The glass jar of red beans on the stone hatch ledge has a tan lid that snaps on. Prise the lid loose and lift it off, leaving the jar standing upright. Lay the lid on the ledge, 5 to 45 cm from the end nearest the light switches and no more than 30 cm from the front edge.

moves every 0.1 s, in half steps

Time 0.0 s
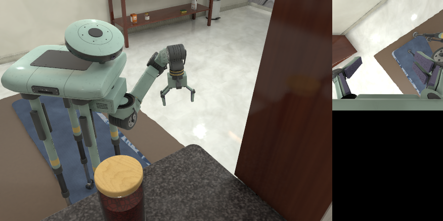C537 R515685516508599493400507493120e489674592

hold
R500496500
R500488500e500488500
R500478500e500476500
R500468500e500466500
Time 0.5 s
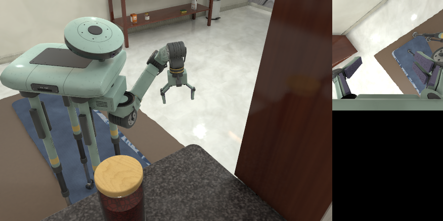C537 R515682515508599493400507493120e489671592

R500458500e500460500
R500448500e501452497
R500448500e501452497
R500454500e500454500
R500456500e500456500
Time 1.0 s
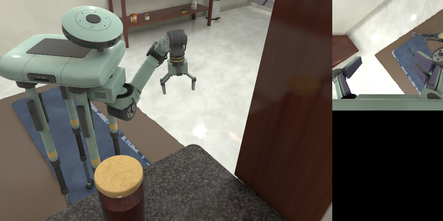C537 R515668515508599493400507493120e489658592

R500458500e500458500
R500456500e500456500
R500458500e498458501
R500458500e500458500
R500460500e500460500
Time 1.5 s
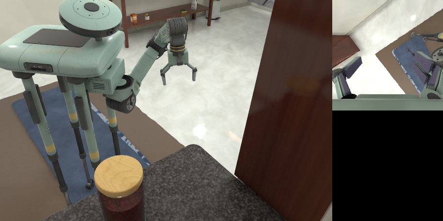C537 R515656515508599493400507493120e489646592

R500460500e500460500
R500460500e500460500
R500462500e500462500
R500464500e500464500
R500464500e500462500
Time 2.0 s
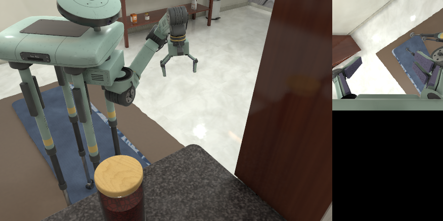C537 R515646515508599493400507493120e489636592

R500464500e501462502
R500466500e499462503
R500472500e499468504
R500484500e501480502
hold
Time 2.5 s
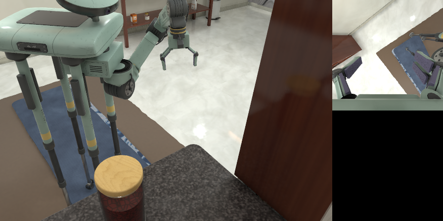C537 R515639515508599493400507493120e489627592

hold
hold
hold
hold
R493480469497500491500
R484458433491498482500
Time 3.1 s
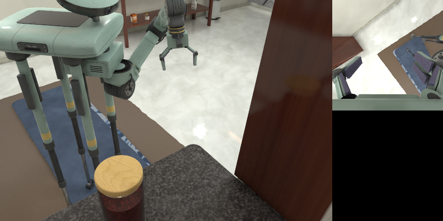C537 R514636511512599491401512493120e489625591

R479448414489498476500
R480448411489500474500
R480448411487500475500e516454450
R479450408485498478500e545472437
R479454408484498480500e576490417
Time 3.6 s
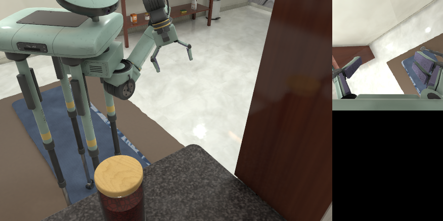C537 R508622486534592481406532488120e493612577

R480456403482500481500e592500396
R479458401481502483500e586502386
R476462400480502486500e573502380
R476466398479502489500e557504377
R476470398479502490500e542504381
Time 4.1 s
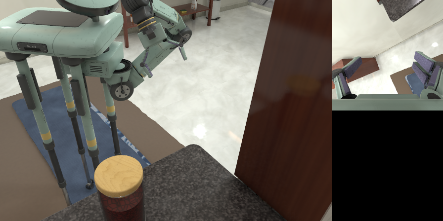C537 R502611459545582465411542483120e514612546

R476474400481502494500e528504390
R476476398480502497500e517504396
R476480398478504499500e510506405
R475482396479504501500e503506408
R474484394482504504500e496506414
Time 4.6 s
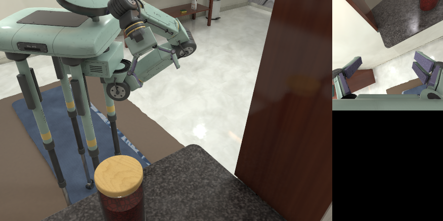C537 R494605430545574450411538477120e517612517

R475488396483506506500e492506420
R475490396484506508500e490508425
R474490394485506512500e483508425
R474492394488506513500e479512418
R476494394490506514500e475512420
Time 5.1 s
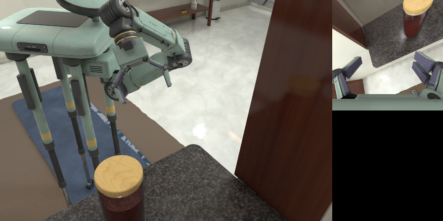C537 R487602402534572440406526478120e512613495

R477496396493506515500e468506424
R475496396497504516500e459502428
R473496397500504517500e447500426
R474494394500504517500e437504421
R476494394502504518500e420506414
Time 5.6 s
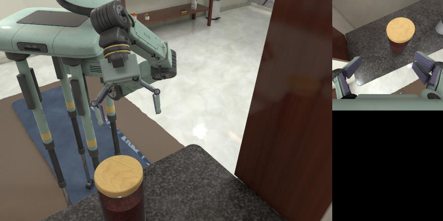C537 R479600373520577439402510481120e498614473

R477496402504504516500e404506418
R481496420502504512500e403504431
R486494439502502510500e402500446
R492498456501502508500e409496461
R496506476e451500477
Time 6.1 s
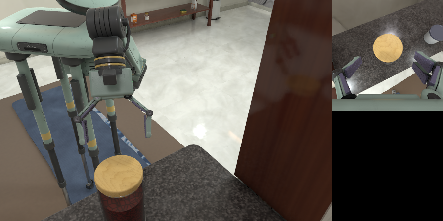C537 R474599356508581442401499484120e470613456

R501506491499500498500e490504491
Re505502496
hold
hold
hold
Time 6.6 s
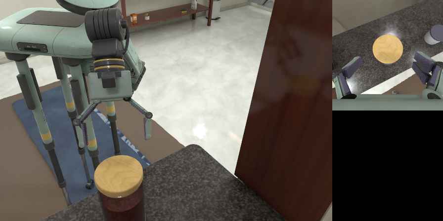C537 R475600355509581442401500484120e469614455

hold
hold
R503514480498500501500
R506528459496500499500
R506538453496500499500
R505540462
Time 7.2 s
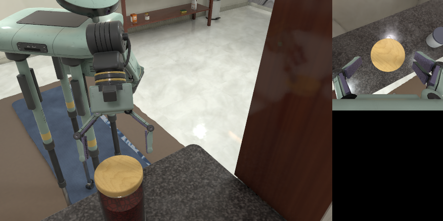C537 R476605349510580440401500484120e467616453

R503534473497500499500
R503522484
R502510493
R501504497
hold
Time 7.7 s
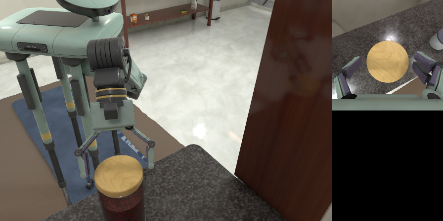C537 R476610345510579439401500484120e470620451

R500500500
hold
hold
hold
R500500500500500500465
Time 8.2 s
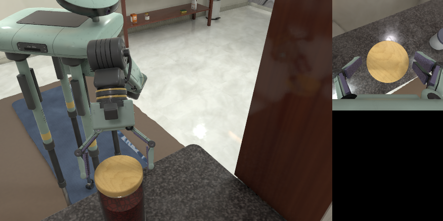C537 R476610345510579439401500484120e470620451

R498498501
hold
hold
R500498500499500503500
R500494500498500507500
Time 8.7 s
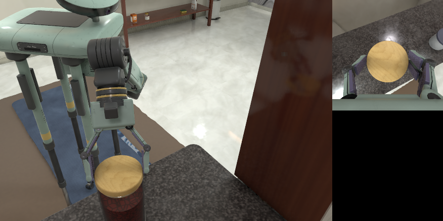C537 R476610345509579439401499484099e470620451

R500492500498500511500
R498488501497500514500
R498484501
R498476501494500502500
R500470500488500490500
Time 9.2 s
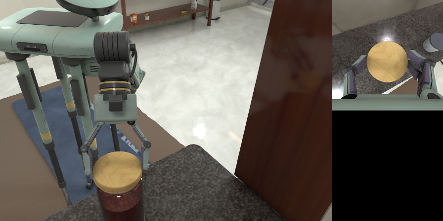C537 R476605345505577436402493484098e468617452

R501468497485500482500
R499480498489500487500
hold
hold
hold
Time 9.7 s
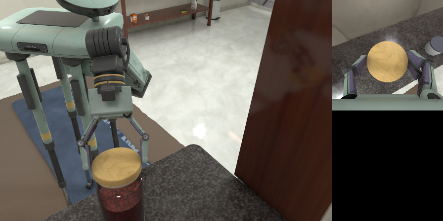C537 R476602344511572431401500484098e474620453

hold
R530498523500494500500
R559500546500488500500
R578504563501486502500
R579506565503486501500
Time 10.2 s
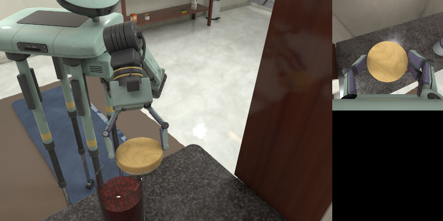C537 R489602355517571432403499475098e487623457

R579516565503486501500e576528534
R576532562504486501500e574538533
R566558553507486502500e572550533
R549578542507490502500e565558527
R530594525508494504500e554568519
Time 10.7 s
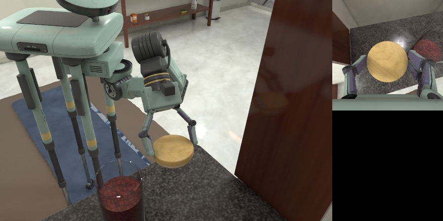C537 R505616368524574436406500465098e507635466

R515600512508496504500e546558522
R503604503510498503500e539548524
R501602502510500503500
R501592502508502504500
R501574502
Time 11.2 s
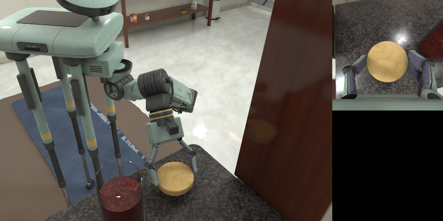C537 R507643369522578442407500464098e518650470

R500548500503500501500
R500526500
R500512500
hold
hold
R500504500502500499521
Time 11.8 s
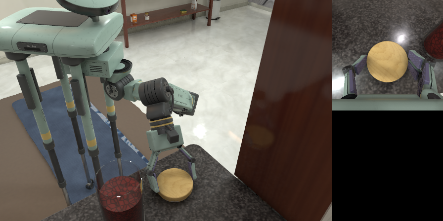C537 R506648369522578442407499464098e519655471

hold
hold
hold
hold
hold
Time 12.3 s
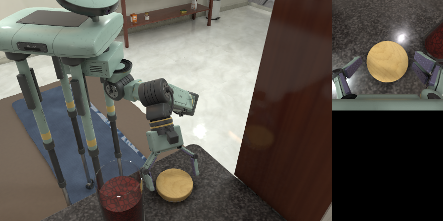C537 R506648369522579443407500464119e519655471

R498482507
R492452520
R486430537e503444525
R481428552e508424546
R477428559e506432545
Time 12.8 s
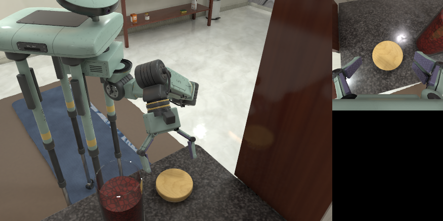C537 R504635377522579442407500464119e520643476

R477436559
R483456542
R494480517
R499496503
hold
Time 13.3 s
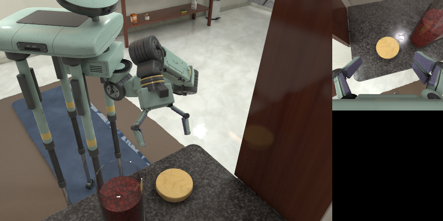C537 R500626386522579442407500464119e520636481

hold
hold
hold
hold
hold
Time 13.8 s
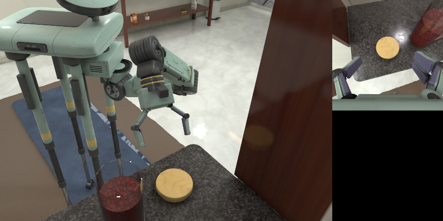C537 R500626386522579443407500464119e520636481

hold
hold
hold
hold
hold
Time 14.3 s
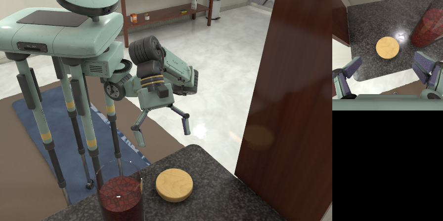C537 R500626386522579443407500464119e520636481

done
